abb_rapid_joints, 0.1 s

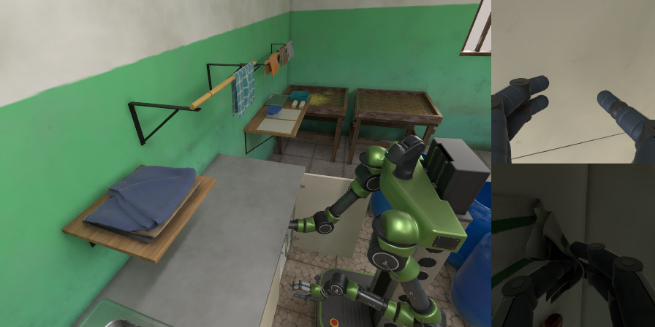R joints -14 25 72 0 -70 0, 778 -38 593, 90 24 -37, 36 9 93, 0, tips 0 -6 146, 12 6 147, -12 5 148. L joints -16 -42 134 -10 -62 19, 389 188 590, 95 1 -31, -31 0 -95, 51, tips 0 35 146, 12 -34 147, -12 -34 147. Torso joints 314. Base. Camera 387 897 1838, 24 -79 -56, -96 -26 -5
T_ROB_R: MoveAbsJ [-14.5,25.5,72.4,0.3,-69.6,-0.5], vmax, fine, tool0;
T_ROB_R: g_MoveTo 0.0;
T_ROB_R: Set_thumb [0.0,-5.6,146.1];
T_ROB_R: Set_index [11.5,5.6,146.9];
T_ROB_R: Set_middle [-11.5,4.9,148.2];
T_ROB_L: MoveAbsJ [-16.2,-41.6,134.1,-10.0,-62.0,18.7], vmax, fine, tool0;
T_ROB_L: g_MoveTo 51.4;
T_ROB_L: Set_thumb [0.0,34.8,145.5];
T_ROB_L: Set_index [11.5,-33.7,146.8];
T_ROB_L: Set_middle [-11.5,-33.8,146.7];
Set_torso [313.6];
Set_base [0.0,0.0,0.0];

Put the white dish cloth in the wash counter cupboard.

T_ROB_R: MoveAbsJ [-14.4,23.3,77.0,0.4,-74.7,-0.5], vmax, fine, tool0;
T_ROB_R: Set_thumb [0.0,20.1,130.7];
T_ROB_R: Set_index [11.5,-13.1,136.6];
T_ROB_R: Set_middle [-11.5,-18.1,136.3];
T_ROB_L: Set_thumb [0.0,35.0,145.5];
T_ROB_L: Set_middle [-11.5,-33.5,146.7];
Set_base [-0.1,-0.1,0.0];
